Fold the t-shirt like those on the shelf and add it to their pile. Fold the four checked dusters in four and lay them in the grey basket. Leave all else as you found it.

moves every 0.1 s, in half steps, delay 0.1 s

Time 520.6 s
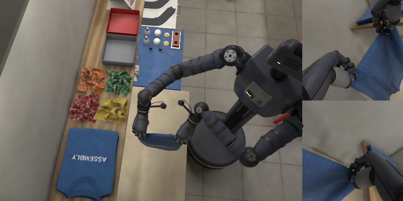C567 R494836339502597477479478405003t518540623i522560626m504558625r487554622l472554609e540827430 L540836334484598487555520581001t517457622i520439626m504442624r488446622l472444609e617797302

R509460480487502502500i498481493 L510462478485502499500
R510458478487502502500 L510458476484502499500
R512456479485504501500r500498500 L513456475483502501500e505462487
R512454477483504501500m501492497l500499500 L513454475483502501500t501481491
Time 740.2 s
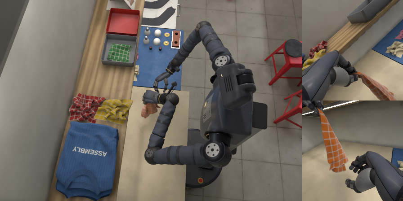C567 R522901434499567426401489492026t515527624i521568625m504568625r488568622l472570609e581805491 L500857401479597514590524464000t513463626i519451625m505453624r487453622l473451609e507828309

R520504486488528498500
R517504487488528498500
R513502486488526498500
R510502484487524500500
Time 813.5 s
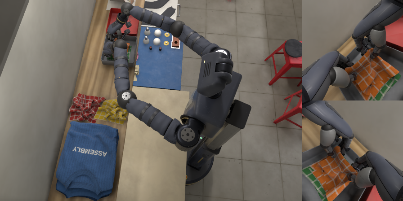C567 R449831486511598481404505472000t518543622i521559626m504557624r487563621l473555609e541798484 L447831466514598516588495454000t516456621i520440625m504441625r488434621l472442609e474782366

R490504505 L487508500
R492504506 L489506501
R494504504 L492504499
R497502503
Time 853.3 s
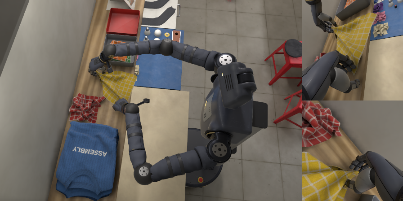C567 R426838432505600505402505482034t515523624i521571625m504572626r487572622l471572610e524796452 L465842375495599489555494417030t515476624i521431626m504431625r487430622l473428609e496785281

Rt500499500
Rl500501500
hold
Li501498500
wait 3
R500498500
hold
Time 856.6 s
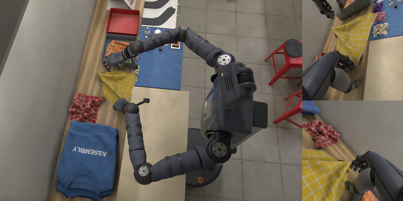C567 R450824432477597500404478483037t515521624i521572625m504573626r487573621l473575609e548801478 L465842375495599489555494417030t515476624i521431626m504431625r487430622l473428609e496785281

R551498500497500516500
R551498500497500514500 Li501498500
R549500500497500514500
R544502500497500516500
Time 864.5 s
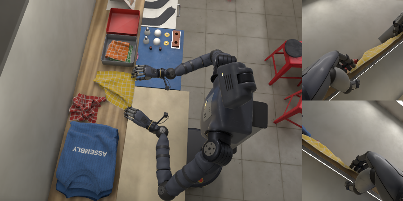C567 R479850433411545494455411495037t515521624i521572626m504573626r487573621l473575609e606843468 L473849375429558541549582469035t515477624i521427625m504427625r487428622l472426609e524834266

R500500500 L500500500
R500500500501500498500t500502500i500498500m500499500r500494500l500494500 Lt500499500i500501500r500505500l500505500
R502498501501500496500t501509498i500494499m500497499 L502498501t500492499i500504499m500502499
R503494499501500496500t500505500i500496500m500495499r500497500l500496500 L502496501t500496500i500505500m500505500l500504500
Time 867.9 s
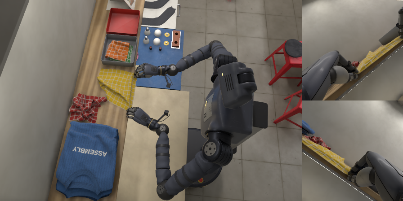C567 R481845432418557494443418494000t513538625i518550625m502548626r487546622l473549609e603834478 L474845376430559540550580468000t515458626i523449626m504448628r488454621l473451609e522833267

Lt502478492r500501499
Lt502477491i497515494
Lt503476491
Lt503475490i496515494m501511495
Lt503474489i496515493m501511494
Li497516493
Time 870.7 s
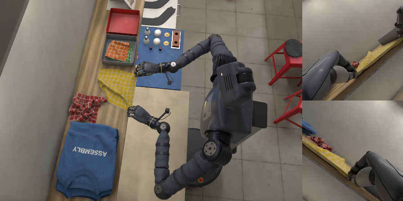C567 R482841432423563493438422492000t514539625i518550625m502548626r487546622l473549609e600824485 L476841376434564539555577466000t513456625i517447626m503449627r488455620l473451609e519830268

R512464502500494487500 L512464502494498492500
R509466503502494488500 L510466501495498490500
R509466505502494488500 L509466503495496490500
R509464505503494486500 L508466503495496490500e476480521
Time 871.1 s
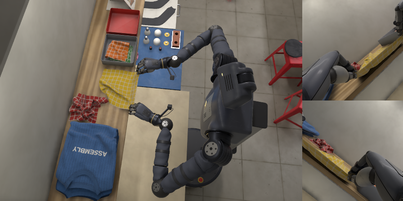C567 R485833432429570490431428489000t514539625i518550625m502548626r487546622l473549609e599812491 L479833377438570535560571464000t513456625i517447626m503449627r488455620l473451609e516827270

R509462505503494486500 L507464504495496490500e473478523
R508462507502494488500 L508464507495496490500e472480526
R506464508502492488500 L506462506493496489500e474482531
R505462510503492486500 L506462508494496487500e474480533
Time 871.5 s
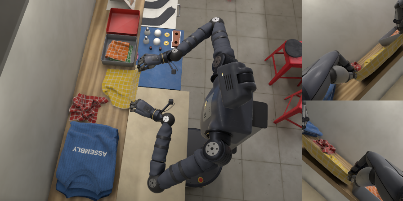C567 R487826433437577488425436485000t514539625i518551625m502548626r487546622l473549609e598800495 L481826378443576530567565464000t513456625i517447626m503449627r488455620l473451609e510823276

R505460510502494488500 L506462508496496488500
R505460510502492488500 L506462508495496490500
R505460510504492489500 L508462507495496490500
R506460508503494491500 L508462507495494490500
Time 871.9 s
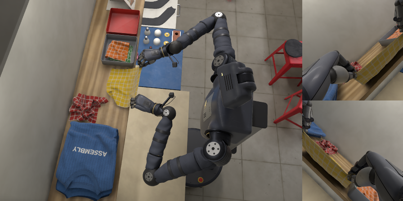C567 R489818435445582486420443479000t514539625i518551625m502548626r487546622l473549609e599791496 L482818379449582526573557463000t513456625i517447626m503449627r488455620l473451609e505819283

R506462508503494491500 L506462506495494490500
R505462510503494492500 L506462508496496492500
R506460508502496494500 L506462506496498492500e483470532
R508458509502496494500 L507460504498496495500e483466532
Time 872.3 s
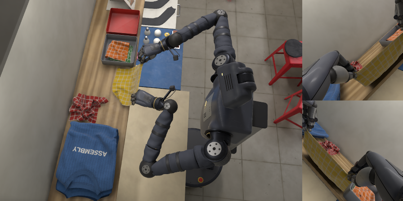C567 R490810437452586485418450474000t514539625i518551625m502548626r487546622l473549609e599787497 L484809381454586521578551464000t513456625i517447626m503449627r488455620l473451609e501815292

R508456509502496494500 L507458504498496495500
R508454509502496494500 L506456506498498495500
R508454509502496494500 L508456507498498495500
R506456508502496494500 L508456507498496495500
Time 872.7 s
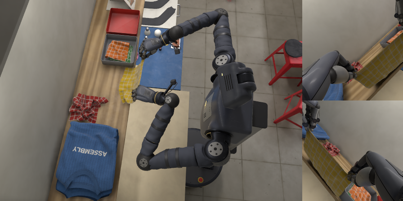C567 R492801438456589485416454471000t514539625i518551625m502548626r487546622l473549609e599786497 L486800382458589519581546465000t513456625i517447626m503449627r488455620l473451609e497808300

R506458506503496497500 L507458504498496495500e487454525
R508458507503498497500 L505460504e486440510
R506460506501498496500 L505462504499498497500e487438502
R504466506501498496500 L506468502499498496500e491442501
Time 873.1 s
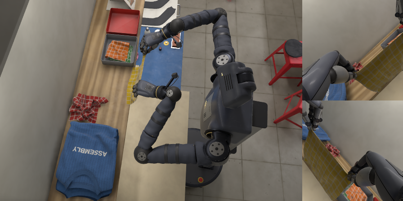C567 R494792440460590485415457468000t514539625i518551625m502548626r487546622l473549609e597785497 L487791384460590516583543466000t513456625i517447626m503449627r488455620l473451609e495798305

R504472506 L506474502e496456505
R502478505501498498500 L502480501499498497500e497470503
R501488504 L500490500e499480502
hold
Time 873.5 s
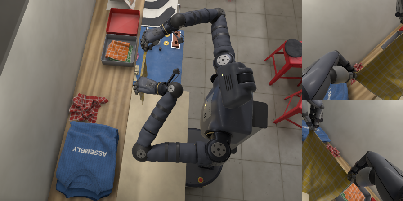C567 R496786440462591485415459467000t514539625i518551625m502548626r487546622l473549609e595785497 L489785385462591515585541466000t513456625i517447626m503449627r488455620l473451609e493788306

hold
L499500497
hold
hold
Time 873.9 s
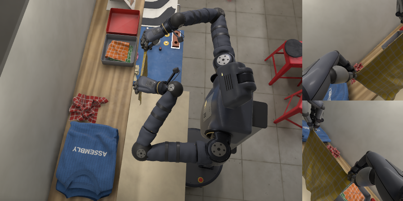C567 R496785440462591484415459466000t514539625i518551625m502548626r487546622l473549609e594785497 L489785385462591515585540467000t513456625i517447626m503449627r488455620l473451609e493787306

hold
hold
hold
hold
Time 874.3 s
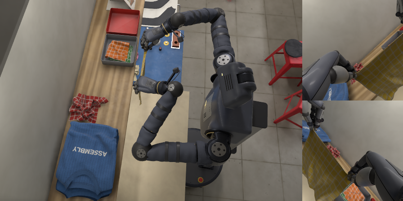C567 R496785441462591484415459466000t514539625i518551625m502548626r487546622l473549609e594785497 L489785385462591515585540467000t513456625i517447626m503449627r488455620l473451609e493787306

hold
hold
hold
hold
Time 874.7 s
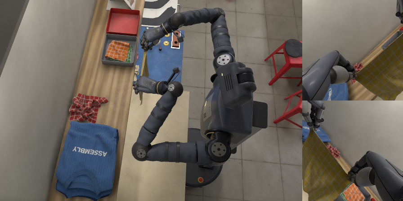C567 R496785440462591485415459466000t514539625i518551625m502548626r487546622l473549609e594785497 L489785385462591515585540467000t513456625i517447626m503449627r488455620l473451609e493787306

hold
hold
hold
hold
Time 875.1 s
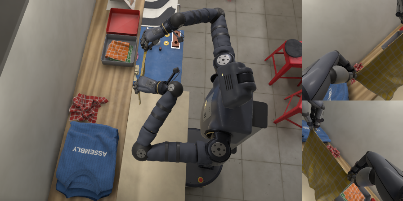C567 R496785441462591484415459466000t514539625i518551625m502548626r487546622l473549609e594785497 L489785385462591515585540467000t513456625i517447626m503449627r488455620l473451609e493787306

hold
hold
hold
hold
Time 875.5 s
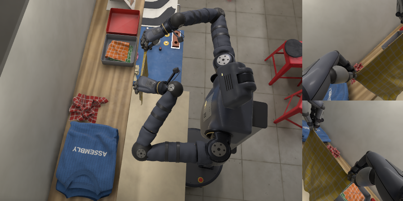C567 R496785440462591484415459466000t514539625i518551625m502548626r487546622l473549609e594785497 L489785385462591515585540467000t513456625i517447626m503449627r488455620l473451609e493787306

hold
hold
hold
hold
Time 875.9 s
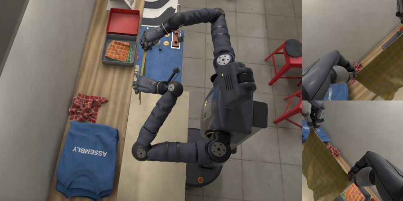C567 R496785440462591484415459466000t514539625i518551625m502548626r487546622l473549609e594785497 L489785385462591515585540467000t513456625i517447626m503449627r488455620l473451609e493787306

hold
hold
hold
hold
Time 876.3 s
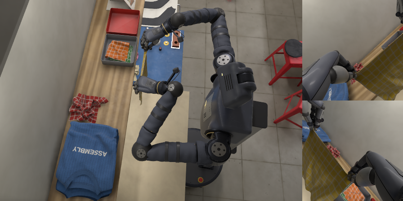C567 R496785441462591484415459466000t514539625i518551625m502548626r487546622l473549609e594785497 L489785385462591515585540467000t513456625i517447626m503449627r488455620l473451609e493787306

hold
hold
hold
hold
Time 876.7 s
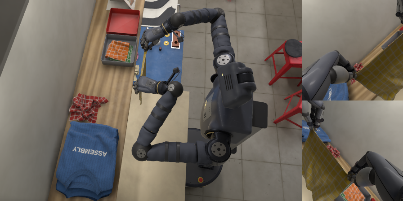C567 R496785440462591484415459466000t514539625i518551625m502548626r487546622l473549609e594785497 L489785385462591515585540467000t513456625i517447626m503449627r488455620l473451609e493787306

hold
hold
hold
hold
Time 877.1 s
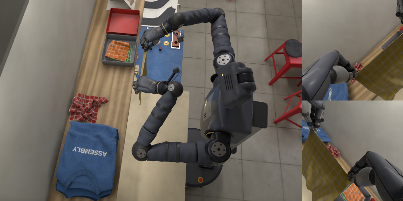C567 R496785440462591484415459466000t514539625i518551625m502548626r487546622l473549609e594785497 L489785385462591515585540467000t513456625i517447626m503449627r488455620l473451609e493787306

hold
hold
hold
hold
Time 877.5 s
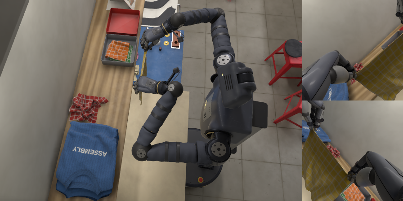C567 R496785440462591484415459466000t514539625i518551625m502548626r487546622l473549609e594785497 L489785385462591515585540467000t513456625i517447626m503449627r488455620l473451609e493787306

hold
hold
hold
hold
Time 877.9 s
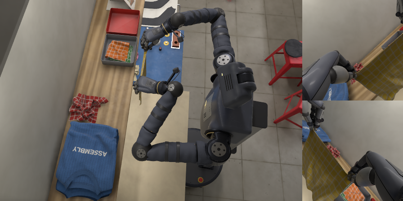C567 R496785440462591484415459466000t514539625i518551625m502548626r487546622l473549609e594785497 L489785385462591515585540467000t513456625i517447626m503449627r488455620l473451609e493787306

hold
hold
R501506503 L500508500e499496491
R503514503 L502514501e498494487
R505520504 L504518499e499496489
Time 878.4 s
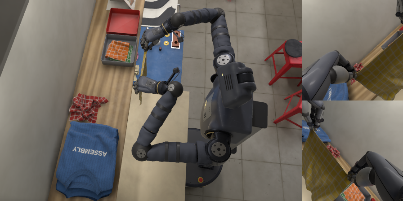C567 R496786441462591485415459467000t514539625i518551625m502548626r487546622l473549609e595785497 L489786385462591515585540466000t513456625i517447626m503449627r488455620l473451609e493787306

R505522504 L506522500e499494489
R505526504 L506526500e499500489
R503530503 L504528499e499500485
R501534503 L500534500e499496483
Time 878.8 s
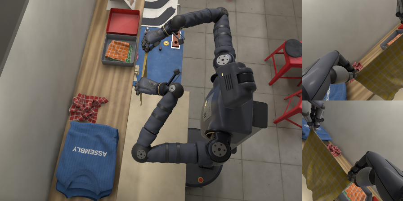C567 R497791441462591485415459467000t514539625i518551625m502548626r487546622l473549609e599783497 L490790385462591515585541467000t513456625i517447626m503449627r488455620l473451609e493786304

R499538502 L499538497e500492481
R499546502 L501544498
R499552502 L499550497e501508484
R499556502 L499558497e502514482
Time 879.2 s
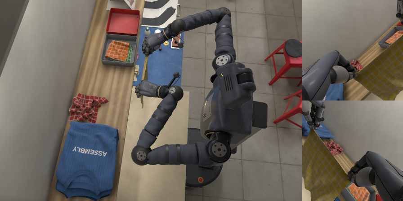C567 R497799441462591485415459467000t514539625i518551625m502548626r487546622l473549609e603784497 L491798385462591515585541467000t513456625i517447626m503449627r488455620l473451609e493786301

R499562502 L501562498e503526486
R501568503 L501568498e504538489
R499572502500498500500 L499572497501502498500e507544486
R499574502 L501574498e507540486
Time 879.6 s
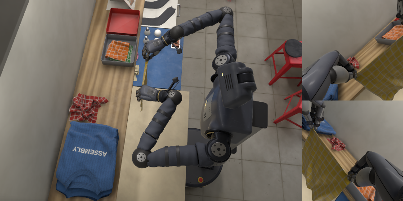C567 R497812441462591485415459467000t514539625i518551625m502548626r487546622l473549609e605782496 L491811385462591515585541467000t513456625i517447626m503449627r488455620l473451609e494791299

R499572502501500498500 L501572498
R499546502 L501546498
R500516500500500500500
R502502501
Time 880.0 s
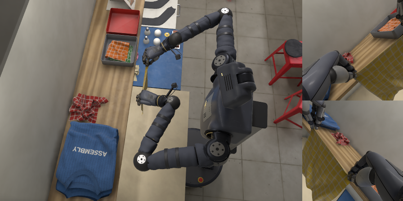C567 R497826441463592484415460466000t514539625i518551625m502548626r487546622l473549609e605784497 L491824386463592516585540466000t513456625i517447626m503449627r488455620l473451609e495798296

R502500501
hold
hold
hold
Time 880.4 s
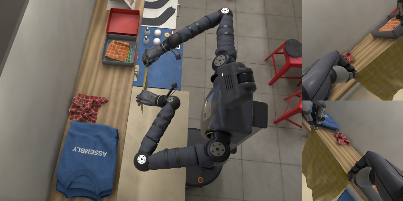C567 R497826441463592484415460466000t514539625i518551625m502548626r487546622l473549609e605784496 L491824386463592516585540466000t513456625i517447626m503449627r488455620l473451609e495798296

L499502497
hold
R500504500 L499506496
R499530502 L499532497
R499560502 L499562497503500499500
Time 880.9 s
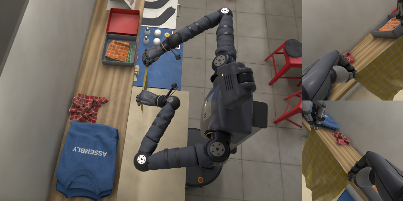C567 R497827441463592484415460466000t514539625i518551625m502548626r487546622l473549609e605784496 L491825385463592516585540466000t513456625i517447626m503449627r488455620l473451609e495798296

R499576502500498500500 L499578497e511538485
R497578501499498497500 L499580497e512534489
R499576502 L501578498e512536489
R501574503 L503576499501500498500e514538490
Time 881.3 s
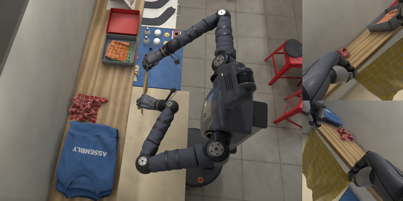C567 R497841441464592483415460465000t514539625i518551625m502548626r487546622l473549609e603788496 L490839385463592517585540467000t513456625i517447626m503449627r488455620l473451609e497806294

R501572503 L503572497e514536490
R500568500500498500500 L501570496501502498500e514532490
R500564500 L499566496e513528492
R499560502501500498500 L499562496e513526494
